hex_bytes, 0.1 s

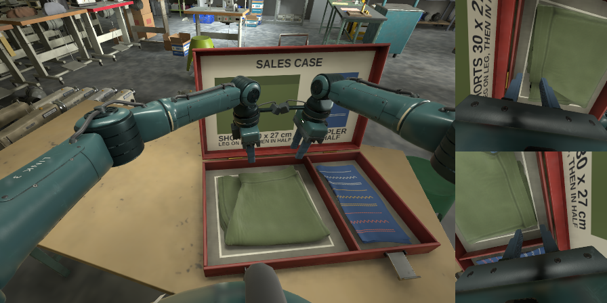R 216 425 480, -14 99 -1, -9 -1 100, 36. L 69 428 465, 14 99 1, 8 0 -100, 36. Base. Head 8 42. Camera 551, 0 67 74, 100 0 0

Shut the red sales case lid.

8117F47E9800800800AC680180E7F38048007E3ACA800800800800800
